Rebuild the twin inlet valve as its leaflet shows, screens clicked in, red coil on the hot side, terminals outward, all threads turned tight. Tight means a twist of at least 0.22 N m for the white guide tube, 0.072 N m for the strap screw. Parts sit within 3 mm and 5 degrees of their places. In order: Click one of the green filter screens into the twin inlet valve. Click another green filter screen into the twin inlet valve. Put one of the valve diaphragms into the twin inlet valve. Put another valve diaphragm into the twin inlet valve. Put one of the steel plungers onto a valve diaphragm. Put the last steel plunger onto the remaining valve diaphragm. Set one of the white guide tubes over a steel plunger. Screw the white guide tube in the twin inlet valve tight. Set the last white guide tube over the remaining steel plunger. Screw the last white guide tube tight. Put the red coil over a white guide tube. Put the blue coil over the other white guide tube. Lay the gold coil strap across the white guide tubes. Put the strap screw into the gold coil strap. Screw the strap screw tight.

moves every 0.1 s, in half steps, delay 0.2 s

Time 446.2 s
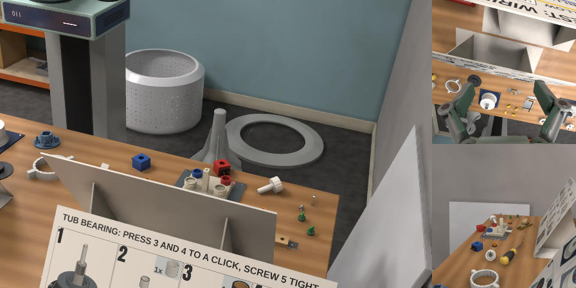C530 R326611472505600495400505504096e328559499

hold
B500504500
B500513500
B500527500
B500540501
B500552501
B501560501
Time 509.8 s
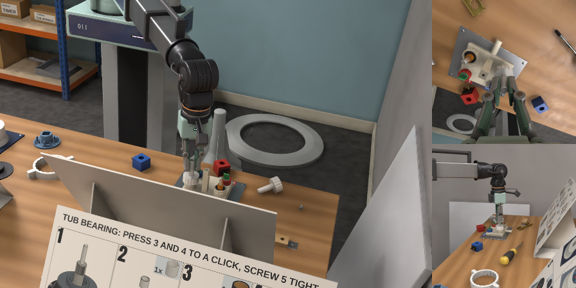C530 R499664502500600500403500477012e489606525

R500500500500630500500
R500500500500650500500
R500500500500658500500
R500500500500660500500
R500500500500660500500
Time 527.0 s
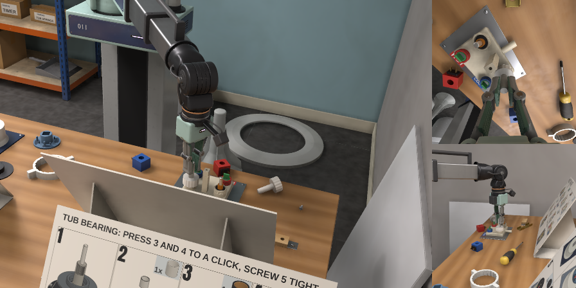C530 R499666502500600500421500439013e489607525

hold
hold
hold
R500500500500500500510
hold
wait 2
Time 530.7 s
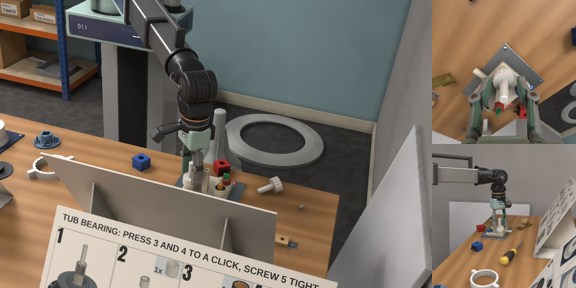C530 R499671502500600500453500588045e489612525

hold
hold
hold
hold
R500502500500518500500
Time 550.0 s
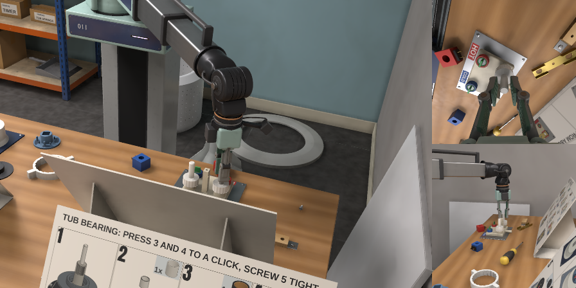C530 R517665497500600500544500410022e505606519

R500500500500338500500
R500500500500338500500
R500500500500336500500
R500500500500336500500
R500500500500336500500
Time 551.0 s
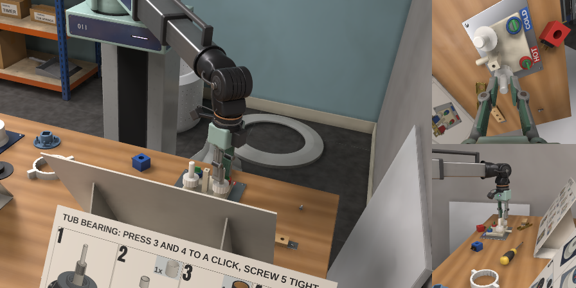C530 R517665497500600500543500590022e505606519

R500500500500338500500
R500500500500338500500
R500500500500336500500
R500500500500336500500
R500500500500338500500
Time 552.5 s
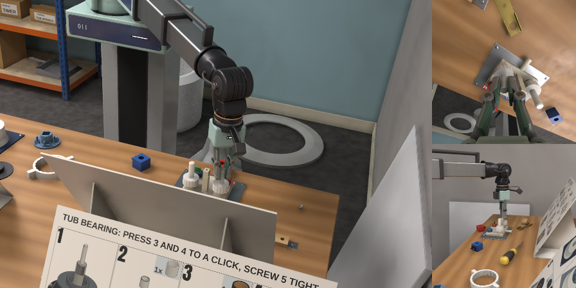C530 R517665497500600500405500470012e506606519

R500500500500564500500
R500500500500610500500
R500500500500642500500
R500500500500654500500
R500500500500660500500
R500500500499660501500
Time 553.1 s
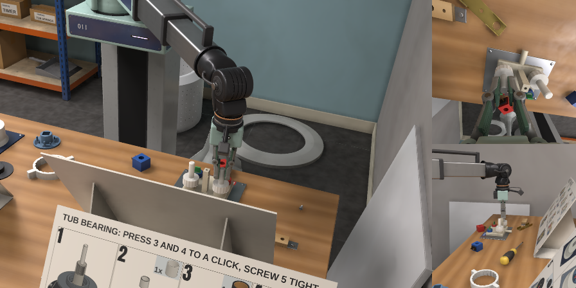C530 R517665497500600500401500515012e506606519

R500500500499662501500
R499500499499662501500
R499500499500662500500
R499500499500662500500
R499500501500660500500
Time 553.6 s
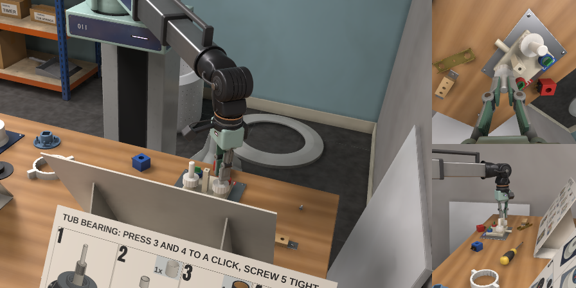C530 R517665497500600500479500598012e505607519

R499500501499660501500
R499500501500660500500
R499500501501662501500
R499500501501662501500
R499500501501662501500
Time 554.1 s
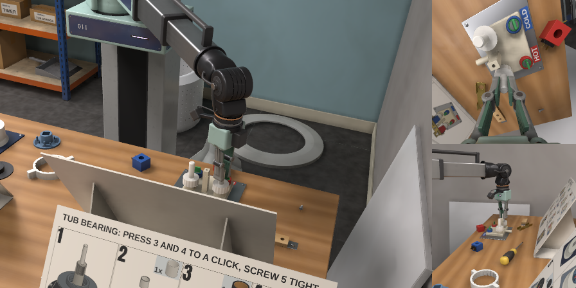C530 R517665497500600500578500563012e505607519

R499500501500662500500
R499500501500662500500
R499500501500662500500
R500500500500660500500
R500500500500660500500
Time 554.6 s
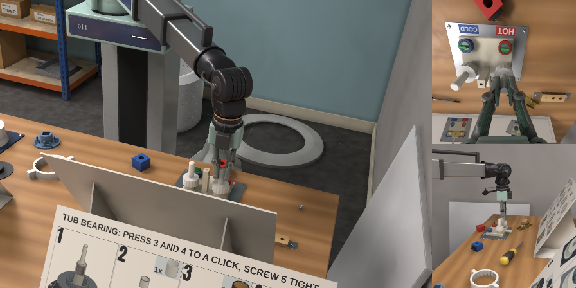C530 R517665497500600500591500458012e505607519

R500500500500660500500
R500500500500662500500
R500500500500662500500
R500500500500662500500
R500500500500650500500
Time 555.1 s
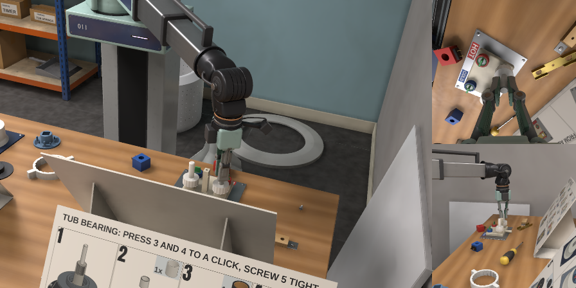C530 R517665497500600500515500401012e505607519

R500500500500624500500
R500500500500588500500
R500500500500550500500
R500500500500524500500
hold
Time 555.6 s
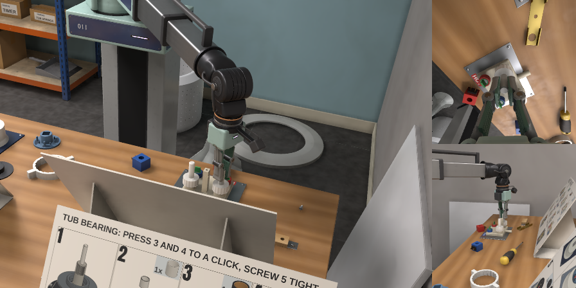C530 R517666497500600500429500430012e505607519

hold
hold
R500500500500500500510
hold
hold
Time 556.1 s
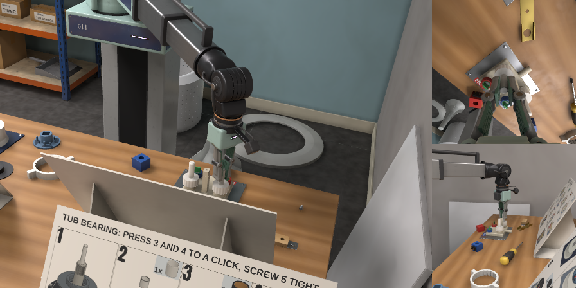C530 R517666497500600500422500438012e505607519

hold
R500500500500496500500
R500500500500460500500
R500500500500410500500
R500500500500368500500
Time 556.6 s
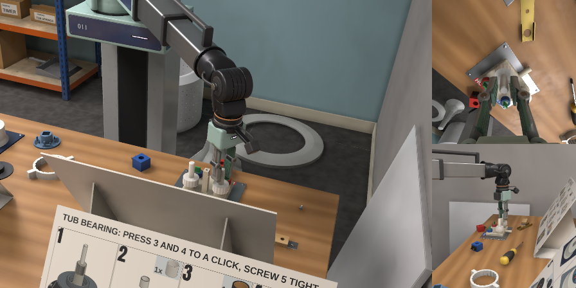C530 R517666497500600500424500435022e505607519

R500500500500348500500
R500500500500340500500
R500500500500338500500
R500500500501336501500
R500500500501336501500
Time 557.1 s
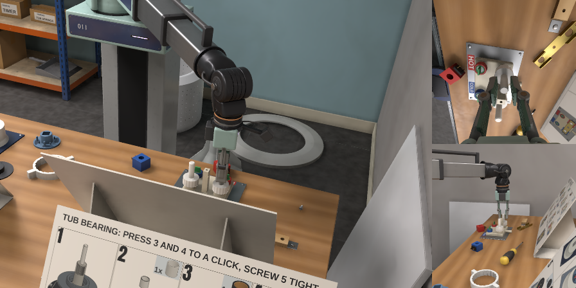C530 R517666497500600500512500401022e505607519

R500500500500336500500
R500500500500336500500
R500500500500336500500
R500500500500336500500
R500500500500338500500
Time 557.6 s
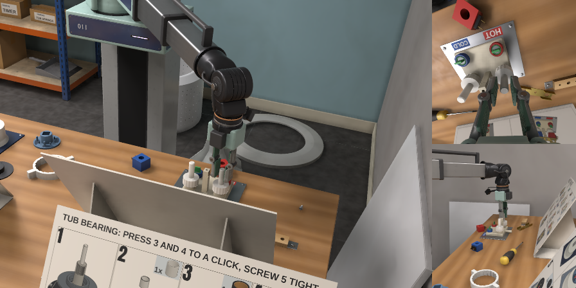C530 R517666497500600500590500457022e505607519

R500500500500338500500
R500500500500336500500
R500500500501336501500
R500500500501336501500
R500500500500336500500
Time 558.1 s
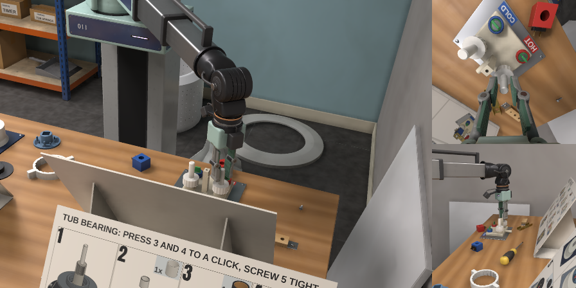C530 R517666497500600500578500563022e505607519

R500500500500336500500
R500500500500336500500
R500500500500338500500
R500500500500338500500
R500500500500336500500
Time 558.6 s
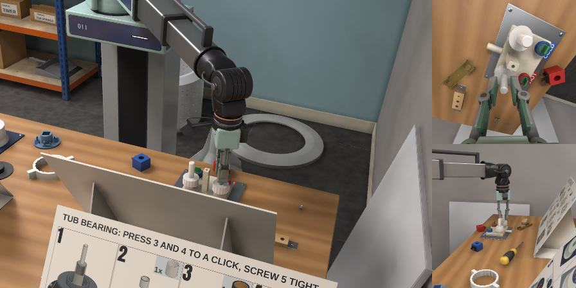C530 R517666497500600500466500594022e505607519

R500500500500336500500
R500500500500342500500
R500500500500352500500
R500500500500376500500
R500500500500406500478
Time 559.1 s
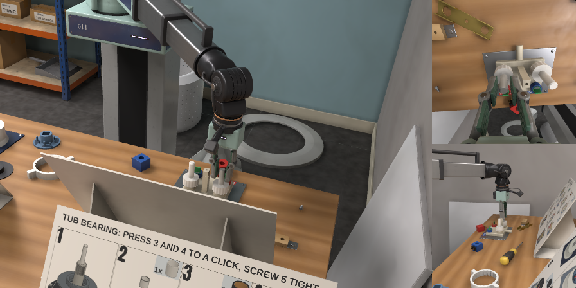C530 R517666497500600500401500513022e505607519

R500500500500440500500
hold
hold
R500500500500500500500
R500500500500538500500
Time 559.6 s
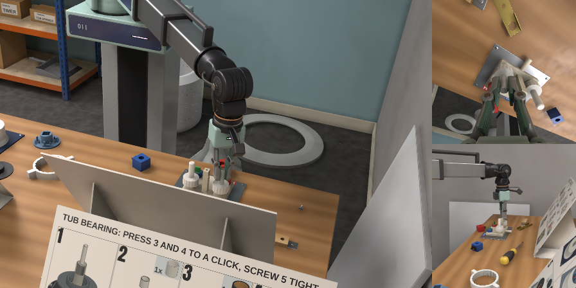C530 R517666497500600500404500471013e506607519

R500500500500588500500
R500500500500630500500
R500500500500652500500
R500500500500658500500
R500500500500660500500
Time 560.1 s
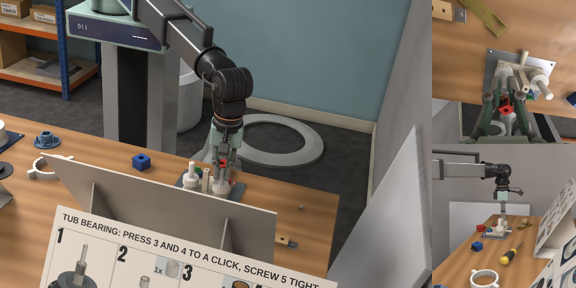C530 R517666497500600500403500526013e506607519

R500500500500660500500
R500500500500660500500
R500500500500662500500
R500500500500662500500
R500500500500662500500
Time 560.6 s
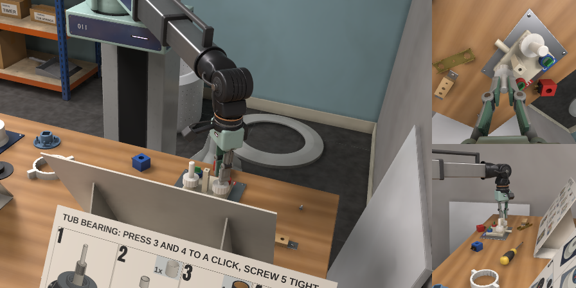C530 R517666497500600500468500595013e506607519

R499500501500662500500
R499500501500662500500
R499500501500660500500
R499500501500660500500
R499500501500660500500
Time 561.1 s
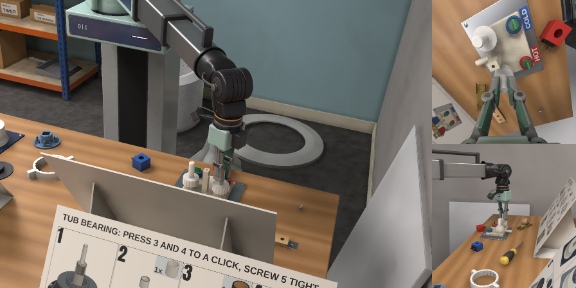C530 R517666497500600500578500563013e505607519

R499500501500662500500
R499500501500662500500
R500500500500662500500
R500500500500662500500
R500500500500662500500
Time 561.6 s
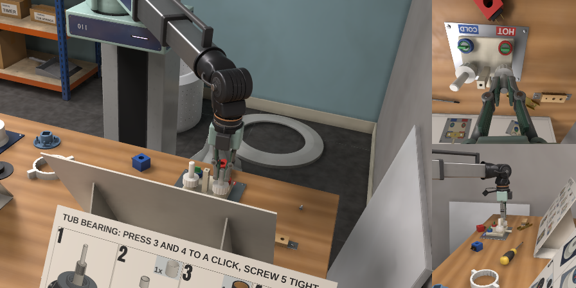C530 R517666497500600500595500469013e505607519

R500500500500662500500
R500500500500660500500
R500500500500660500500
R500500500500660500500
R500500500500660500500
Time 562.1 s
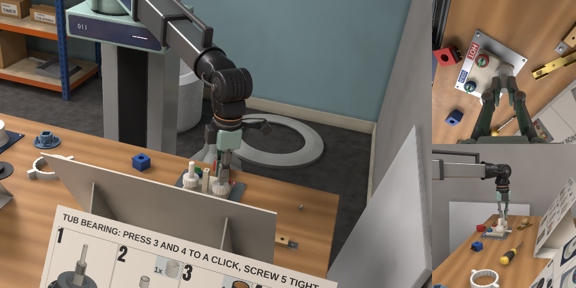C530 R517666497500600500504500400013e505607519

R500500500500638500500
R500500500500608500500
R500500500500568500500
R500500500500536500500
hold
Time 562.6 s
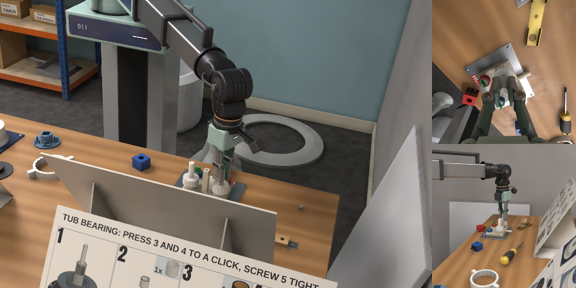C530 R517666497500600500426500433013e505607519

hold
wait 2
R500500500500500500510
R500500500500500500509
hold
hold
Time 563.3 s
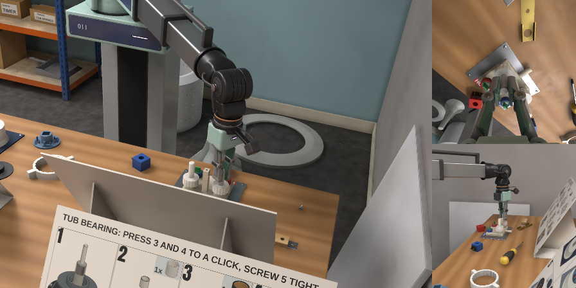C530 R517666497500600500422500438014e505607519

hold
hold
R500500500500482500500
R500500500500436500500
R500500500500390500500
R500500500500356500500
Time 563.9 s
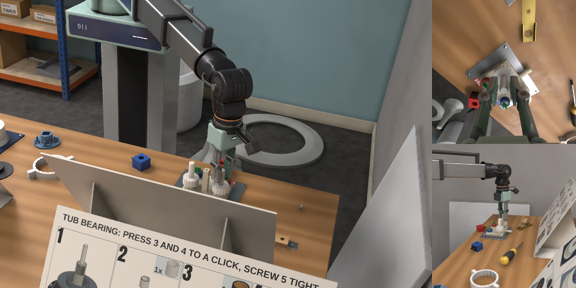C530 R517666497500600500428500431022e505607519

R500500500500344500500
R500500500500340500500
R500500500500338500500
R500500500500338500500
R500500500500338500500
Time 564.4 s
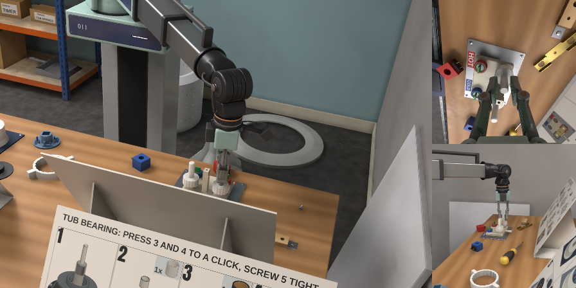C530 R517666497500600500522500402022e505607519

R500500500501338501500
R500500500501338501500
R500500500501336501500
R500500500500338500523
R500500500500338500500
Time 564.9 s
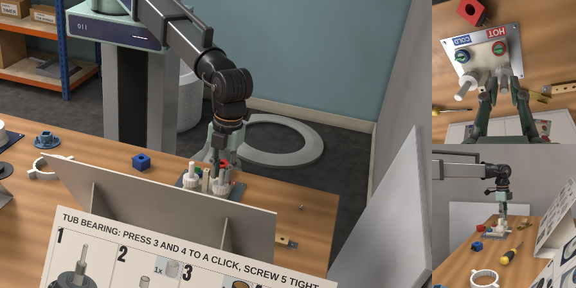C530 R517666497500600500597500477022e506607519

R500502500500338500500
R496502499500338500500
R497504500500338500500
R500506500500338500500
R500510500500340500500
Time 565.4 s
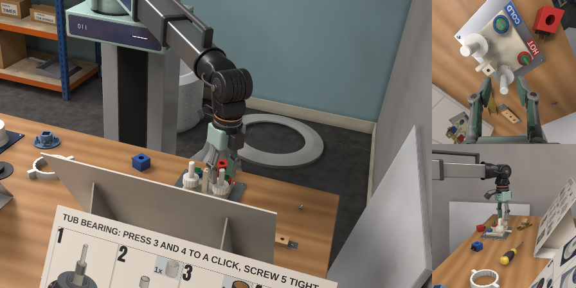C530 R517666497500600500564500577045e505608519

R500512500500346500500
R500514500500362500500
R500514500500390500500
R500518500500424500500
R500524500500456500500
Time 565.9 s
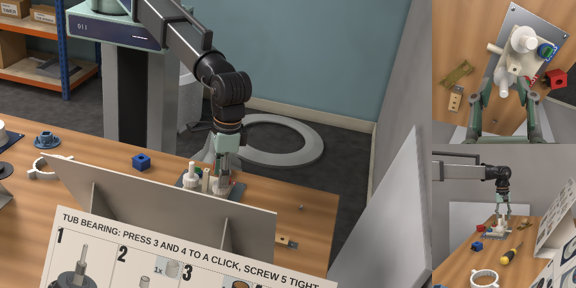C530 R517668497500600500477500597045e505609519

R500526500
R500522500
R500514500500498500485
R500508500
hold
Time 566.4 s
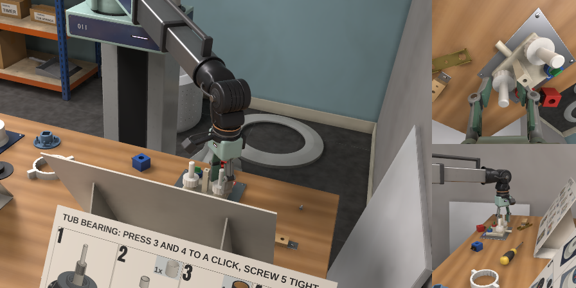C530 R517673497500600500452500588045e505613519

hold
hold
hold
R500502500500520500492
R500502500501564501500
R500502500500608500500
